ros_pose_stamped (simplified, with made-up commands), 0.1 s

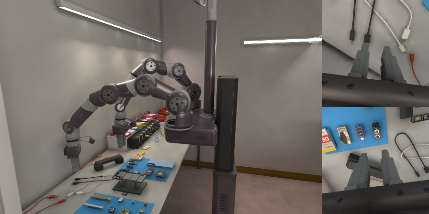R 415 58 968, 0 0 -100, 2 100 0, 24. L 578 249 901, -1 -1 -100, -47 88 0, 25. Base. Camera -110 1060 1408, 27 -94 -20, -96 -28 -1
right_pose: {position: {x: 0.4149, y: 0.0583, z: 0.9677}, orientation: {x: -0.008, y: -1.000, z: -0.001, w: 0.001}}
right_gripper: {position: 0.0243}
left_pose: {position: {x: 0.5776, y: 0.2489, z: 0.9010}, orientation: {x: 0.241, y: -0.970, z: 0.002, w: 0.004}}
left_gripper: {position: 0.0248}
base: {forward: 0.0000, left: 0.0000, turn_left: 0.000}

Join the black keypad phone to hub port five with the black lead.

right_pose: {position: {x: 0.4157, y: 0.0580, z: 0.9677}, orientation: {x: -0.008, y: -1.000, z: 0.000, w: 0.000}}
left_pose: {position: {x: 0.5979, y: 0.2419, z: 0.8776}, orientation: {x: 0.239, y: -0.971, z: 0.003, w: -0.001}}
base: {forward: 0.0000, left: 0.0003, turn_left: 0.000}
